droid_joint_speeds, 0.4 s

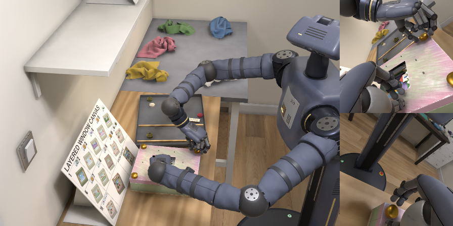R joints 75 25 -82 84 114 -95 -97, 442 -63 87, 0 1 -100, -92 39 1, 32, tips 15 23 125, 23 70 125, 6 70 126, -10 41 67, -21 39 60. L joints 69 32 -73 69 120 -66 -73, 578 72 86, -2 -26 -96, 9 96 -26, 3, tips 15 -39 124, 24 -56 125, 6 -56 125, -10 -40 67, -22 -39 60. Torso joints 659. Base. Camera 624 1170 1165, -5 -81 -59, -100 7 -2

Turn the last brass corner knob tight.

[0.12, -0.21, -0.18, -0.14, -0.03, -0.31, -0.64, 0.67, 0.000, 0.000, 0.000, 0.000, 0.000, 0.000, 0.000, 0.000, 0.000, 0.000, 0.000, 0.000, 0.000, 0.000, 0.000, 0.00, 0.00, 0.00, 0.00, 0.00, 0.00, 0.00, 0.78, 0.000, 0.000, 0.000, 0.000, 0.000, 0.000, 0.000, 0.000, 0.000, 0.000, 0.000, 0.000, 0.000, 0.000, 0.000, -0.001, 0.000, 0.000, 0.000]
